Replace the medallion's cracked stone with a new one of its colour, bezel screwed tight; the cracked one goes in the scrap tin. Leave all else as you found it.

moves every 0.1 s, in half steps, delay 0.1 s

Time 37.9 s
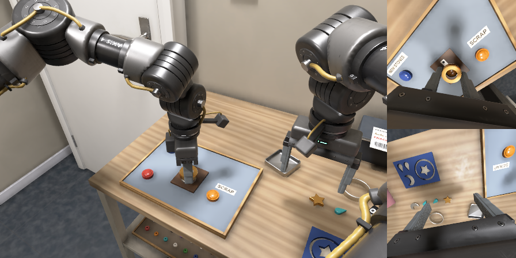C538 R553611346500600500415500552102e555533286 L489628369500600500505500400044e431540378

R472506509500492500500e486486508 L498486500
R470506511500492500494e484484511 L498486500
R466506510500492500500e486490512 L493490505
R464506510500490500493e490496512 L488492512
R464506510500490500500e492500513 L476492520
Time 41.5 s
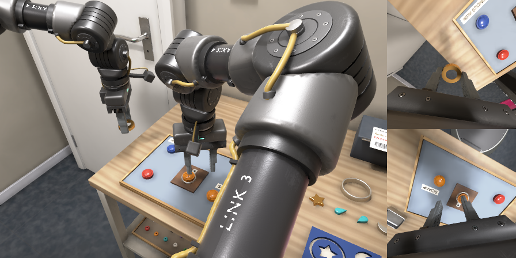C538 R494623367500600500401500486044e524533318 L445619407500600500505500400044e386532397

R474510509502488500500
R483510505500492500500
R493512503
R498514500
R500516498
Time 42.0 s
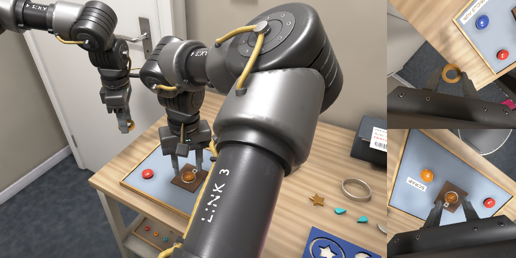C538 R489626369501600500402501478044e521535320 L445619407500600500505500400044e386532397

R500516498
R500516500
R498514500
R498512500
R500508500
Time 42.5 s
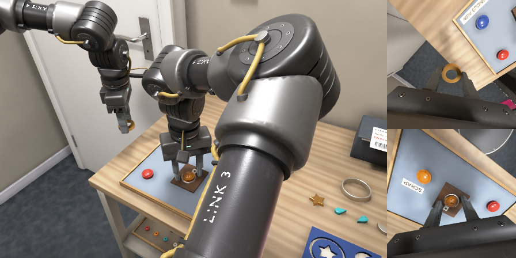C538 R489630369501600500402501478044e521538321 L445619407500600500505500400044e386532397

hold
hold
hold
R502500500500500500497
R502500500500500500497
hold
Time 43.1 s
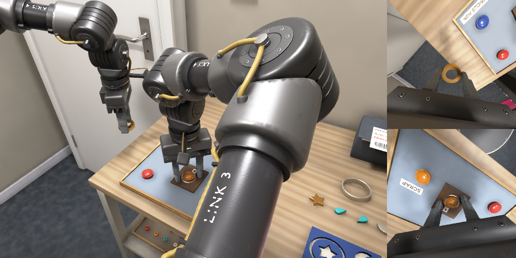C538 R489631369500600500402500478041e521538321 L445619407500600500505500400044e386532397

R500498500500500500497
hold
R500500500500500500497
hold
R500500500500500500497
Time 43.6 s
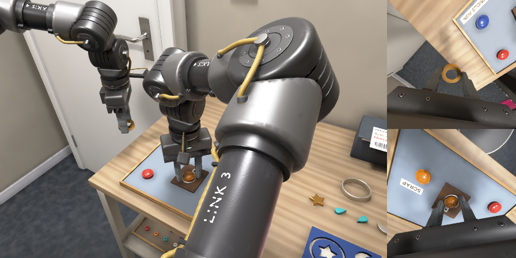C538 R489631369500600500402500478037e521538321 L445619407500600500505500400044e386532397

hold
R500500500500500500497
R500500500500500500497
R500500500500500500497
R500500500500500500497
R500500500500500500497
R500500500500500500497
R500500500500500500497
R500500500500500500506
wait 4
R500498500
R500496500
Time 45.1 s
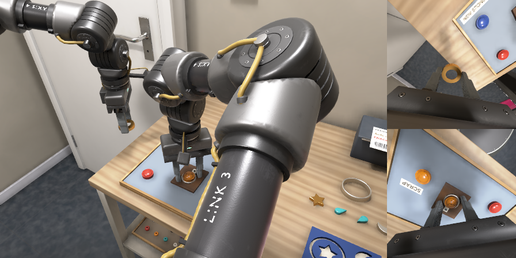C538 R489631369500600500402500478043e521538322 L445619407500600500505500400044e386532397

hold
hold
R500500498500500500497
hold
R500500500500500500497
R500498500500500500497
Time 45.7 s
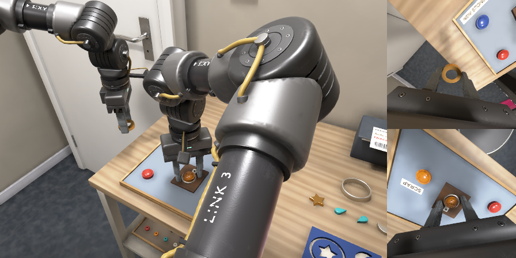C538 R489631369500600500402500478040e521538321 L445619407500600500505500400044e386532397

hold
R500500500502500500497
R500500500500500500497
R500500500500500500497
R500500500500500500497
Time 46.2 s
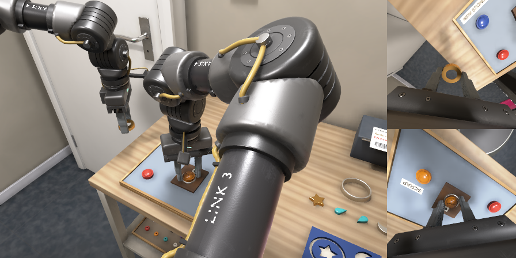C538 R489631369500600500402500478036e522538321 L445619407500600500505500400044e386532397

R500500500500500500497
R500500500500500500497
R500500498500500500497
R500500498500500500497
R500500500500500500497
R500500500500500500497
R500500500500500500497
R500500500500500500497
R500500500500500500497
R500500500500500500497
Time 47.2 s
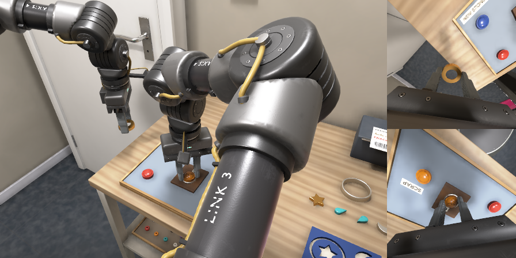C538 R489631369500600500402500478029e522538321 L445619407500600500505500400044e386532397

R500500500500500500497
R500500500500500500497
R500498500500500500497
R500496498500500500497
R500492498500500500497
R500488498500500500497
R500484500500500500497
R500482500500500500497
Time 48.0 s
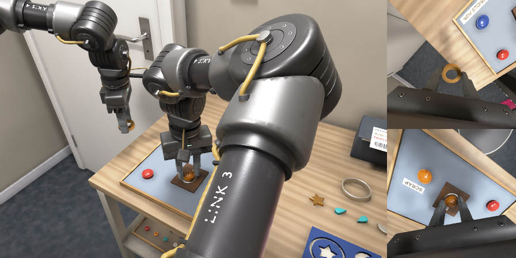C538 R489628369500600500402500478029e522537321 L445619407500600500505500400044e386532397

R500482500500500500497
R500486500500500500497
R500490500500500500497
R498494500500500500497
R498498500500500500497
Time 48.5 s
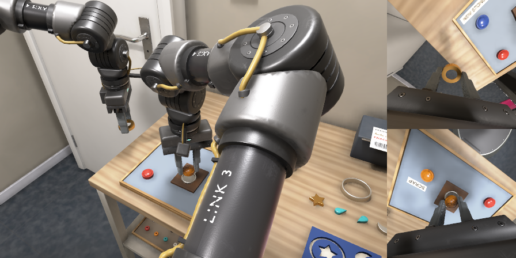C538 R489625369500600500402500478029e521535320 L445619407500600500505500400044e386532397

R500500500500500500497
R500500500500500500497
R502500500
R506500501500500500497
R516500503
R528500505
R539500507e514496490
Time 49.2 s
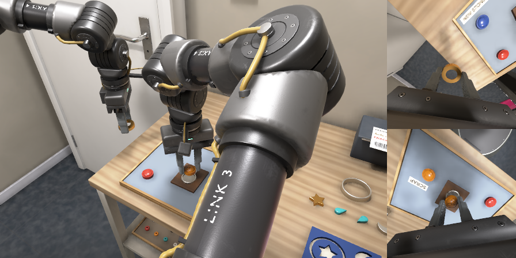C538 R491625369500600500402500478029e523535319 L445619407500600500505500400044e386532397

R553500510e516496489
R563498513e518498489
R570498515
R576498516
R580500517
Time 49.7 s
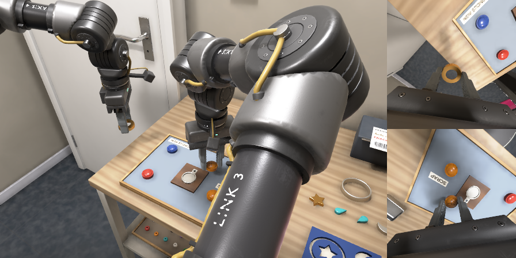C538 R505625372500600500402500478029e526535317 L445619407500600500505500400044e386532397

R582500517
R582502519
R580502521
R580500519
R576500516
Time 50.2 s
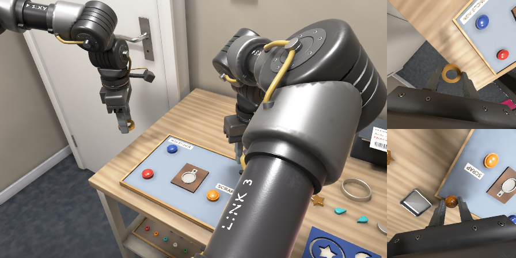C538 R528625377500600500402500478029e530538316 L445619407500600500505500400044e386532397

R570502515
R563504513
R555502512e493532515
R545502510e491538519
R531500506
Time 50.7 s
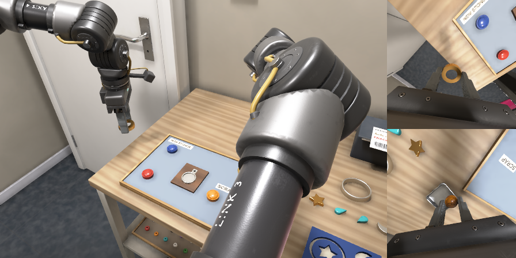C538 R547626381500600500402500478029e528547321 L445619407500600500505500400044e386532397

R520502504
R508504503 L500500498
R502508500
R502514500
R500516500500500500497
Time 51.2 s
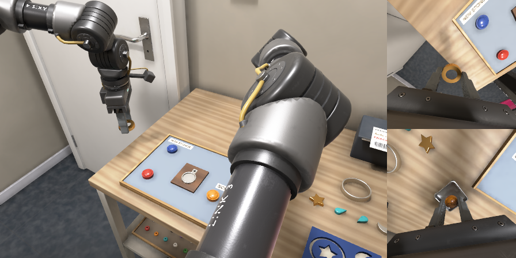C538 R551627382500600500402500478029e527549323 L445619407500600500505500400044e386532397

R500520500500500500497
R500520500500500500497
R498520498500500500497
R498518498500500500497
R500512498
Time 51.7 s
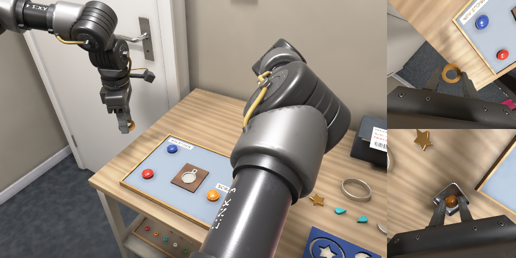C538 R551632382500600500402500478029e528552323 L445619407500600500505500400044e386532397

R500508500
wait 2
R500500500
hold
R500500500500500500515
R500500500500500500507
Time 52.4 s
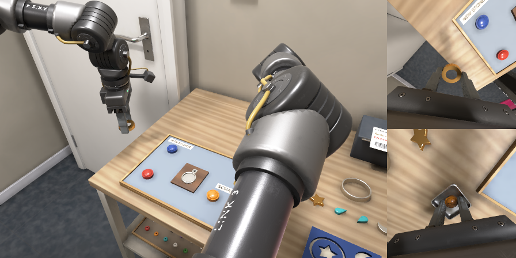C538 R551634382500600500402500478029e528553323 L445619407500600500505500400044e386532397

hold
hold
R500498500
R500490500
R500480500
R500476500
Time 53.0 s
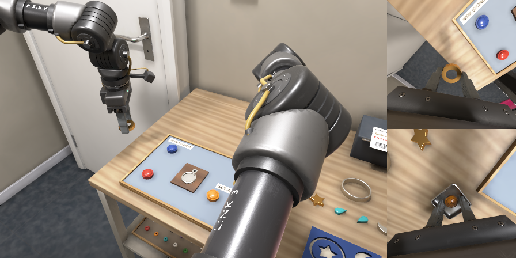C538 R551634382500600500402500478036e528553323 L445619407500600500505500400044e386532397

R500476500
R498476500
R498478500
R500486500
hold
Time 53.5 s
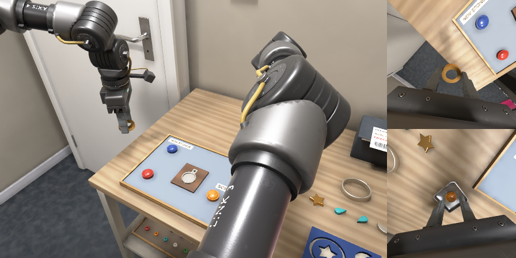C538 R551627382500600500402500478036e527550323 L445619407500600500505500400044e386532397

hold
R495500495
R486500489
R475498483
R463498479500500500503
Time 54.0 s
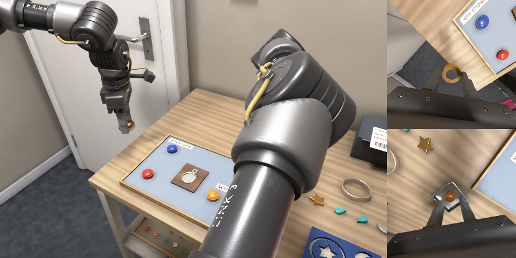C538 R549627381500600500402500478036e530547320 L445619407500600500505500400044e386532397

R454496473
R447496468
R440498463e531476465
R432498459500500502505
R427500456
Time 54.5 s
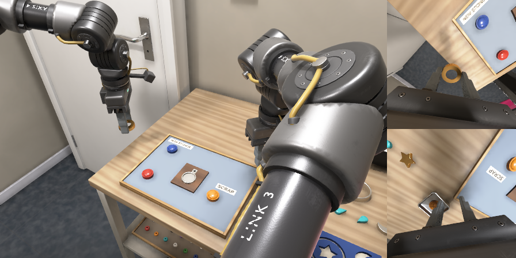C538 R535626373501600500402501478041e538541311 L445619407500600500505500400044e386532397

R427502456
R429500457
R430496459e500480490
R436498462e493478495
R439498465500500500503
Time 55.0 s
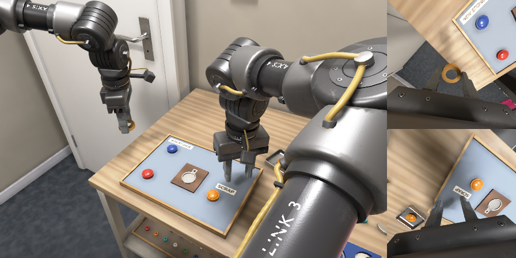C538 R517626362500600500402500478041e540538308 L445619407500600500505500400044e386532397

R451500469
R462502475
R473502481
R482500489
R491502496
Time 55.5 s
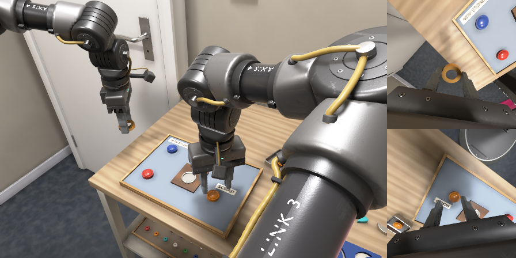C538 R505626355500600501402501478044e540537308 L445619407500600500505500400044e386532397

R496508499
R500512502
R502516502
R502518500
R500518500
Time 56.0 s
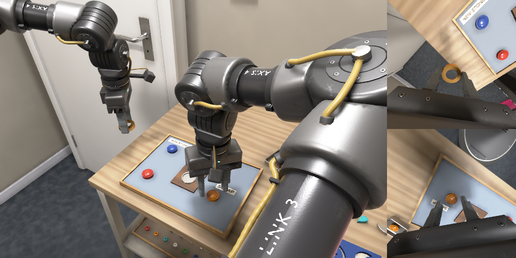C538 R503629355500600500402500478044e539539309 L445619407500600500505500400044e386532397

R500514500
R500510500
hold
hold
R500500500
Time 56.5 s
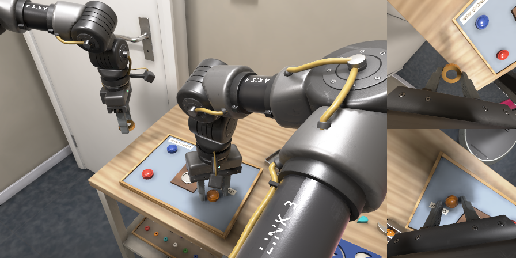C538 R504632355500600500402500478044e540541310 L445619407500600500505500400044e386532397

hold
R500500500500500500497
R500500498500500500497
R500500498500500500497
R500500500500500500497
hold
R500500500500500500497
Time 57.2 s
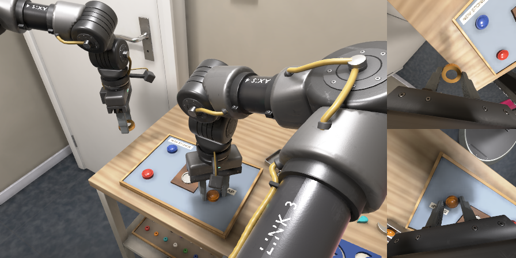C538 R504632355500600500402500478038e540541310 L445619407500600500505500400044e386532397

hold
R500498500500500500497
hold
R500500500500500500497
hold
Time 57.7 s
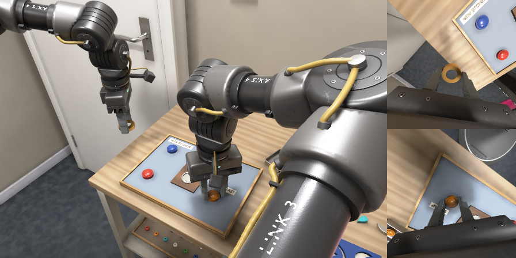C538 R504632355500600500402500478030e540541310 L445619407500600500505500400044e386532397

R500500500500500500497
hold
R498500498500500500497
R500500498500500500497
R500500500500500500497
R500500500500500500497
R500500500500500500497
R500500500500500500497
R500500500500500500497
R500500500500500500497
R500500500500500500497
R500496500500500500497
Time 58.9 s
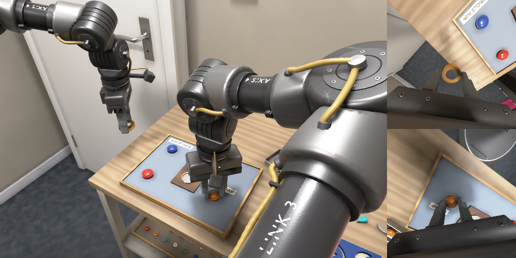C538 R504632355500600500402500478029e540541310 L445619407500600500505500400044e386532397

R500490500500500500497
R498482500
R498480500
R500482500
R500486500500500500497
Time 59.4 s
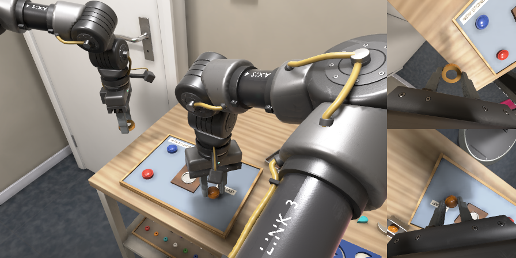C538 R503628355500600500402500478029e540539309 L445619407500600500505500400044e386532397

R495492503
R490496508
R485498516500500500497
R478498520500500500497
R473498524500500500497e470494521
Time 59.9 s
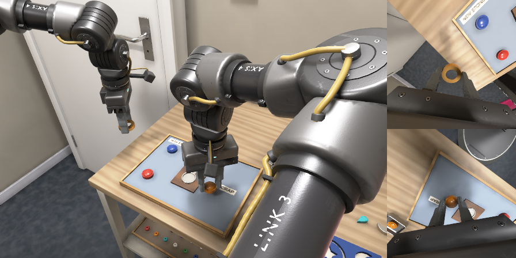C538 R501627357500600500402500478029e537538310 L445619407500600500505500400044e386532397

R471498527
R468498531
R468500533500500500497
R470500529500500500497
R473500526
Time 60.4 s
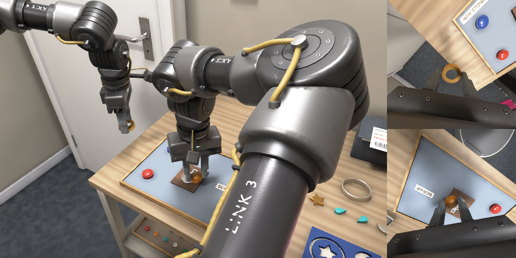C538 R493627365500600500402500478029e528538317 L445619407500600500505500400044e386532397

R480500519
R488502512
R495504505
R498504502
R500508500
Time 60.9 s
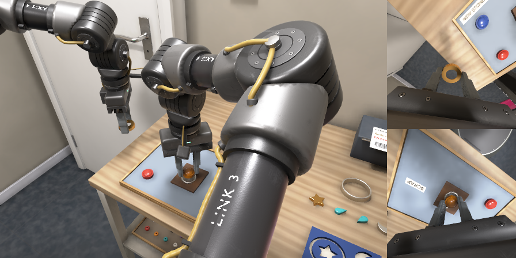C538 R489627369500600500402500478029e523539321 L445619407500600500505500400044e386532397

R500510500
R500508500
R500506500
R500504500
hold
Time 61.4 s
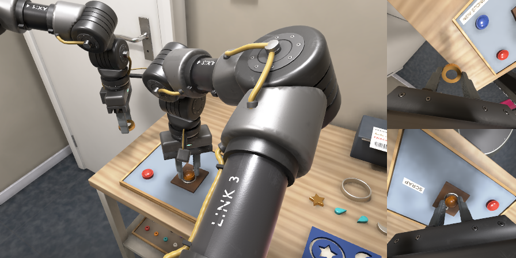C538 R489629369500600500402500478029e523541321 L445619407500600500505500400044e386532397

hold
R500502498
hold
R502504498
R500506500
R500506500
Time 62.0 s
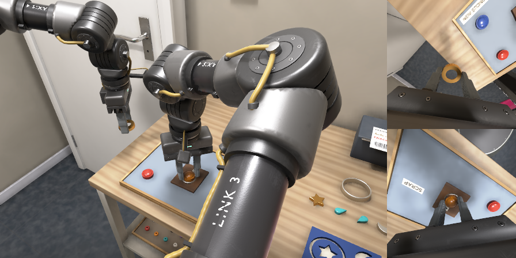C538 R489630369500600500402500478029e524541321 L445619407500600500505500400044e386532397

R500506500500500500497
hold
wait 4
R500502500500500500514
R500502500500500500513
hold
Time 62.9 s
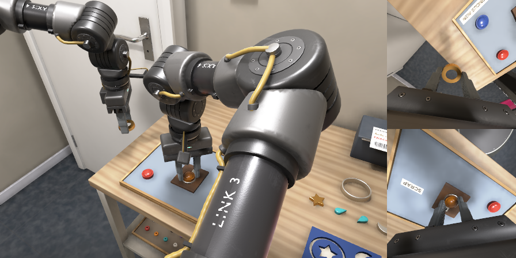C538 R489631369500600500402500478037e524542322 L445619407500600500505500400044e386532397

hold
R500496500
R502488500
R502480500
R500480500
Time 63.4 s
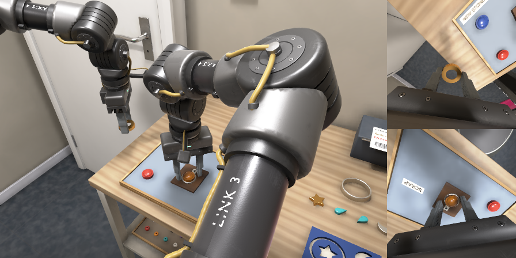C538 R489629369500600500402500478042e524541321 L445619407500600500505500400044e386532397

R498482500
R500482500
R500486498
hold
hold
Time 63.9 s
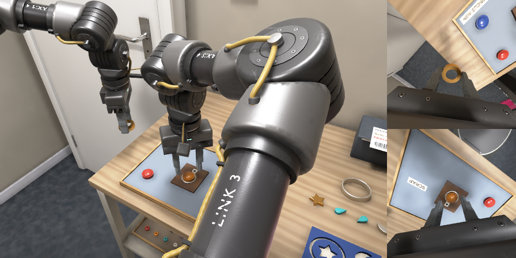C538 R489625369500600500402500478042e523538320 L445619407500600500505500400044e386532397

R500500500
hold
R502498498
R509498497
R519496493500500500504e512492490 L502500498
R530494489e519488483 L507500493
R542490483500500500507 L517500487
R551490479 L524502480
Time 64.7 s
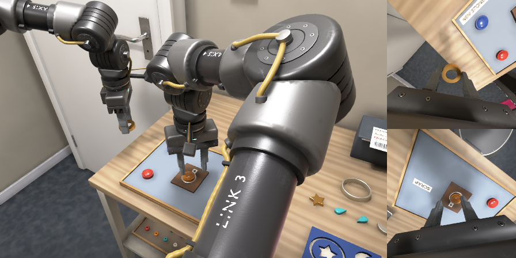C538 R493624368500600500402500478046e526537318 L446619407500600500505500400044e387532397

R559488478500500500505 L533502474
R565486477 L541502465
R572484474500500500505 L548502460
R576484473e543486455 L553502455e550496483
R580484472500500500505e539482452 L556504451
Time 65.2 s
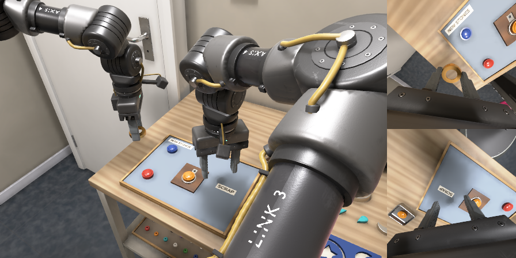C538 R512620361500600500402500478059e540534306 L457620397500600500505500400044e399532394

R580482472e529470450 L558502450
R581480470500500500505e525472452 L560504448
R580478472e526482456 L558506448
R578482475500500500504 L556506449
R575484477 L558506452
